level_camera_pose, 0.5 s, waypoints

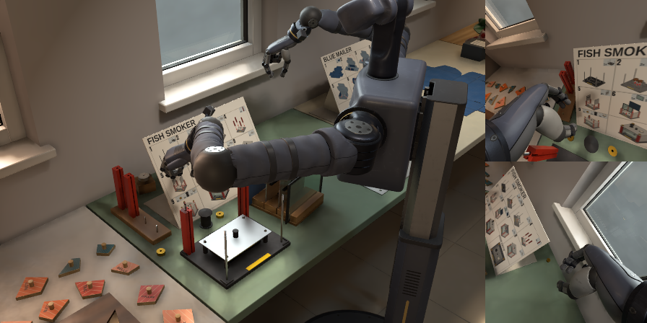R 109 730 1760, 0 100 0, -98 -1 18, 22, tips 15 28 125, 24 65 125, 6 66 126, -10 40 66, -22 39 60. L -184 856 1324, 6 95 29, 99 -3 -12, 40, tips 15 -19 124, 24 -75 125, 6 -75 125, -10 -40 66, -21 -39 59. Base. Camera 1062, -1 53 85, 100 1 0
R527682690500600500402499518022t500500500i500500500m500500500r500500500l500500500 L454714581506595529599497488040t500500500i500500500m500500500r500500500l500500500 B500500500

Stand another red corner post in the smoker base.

R527682690500600500402500518023t499500500i500501500l500500499 L423711583491598520588498547040i500499500
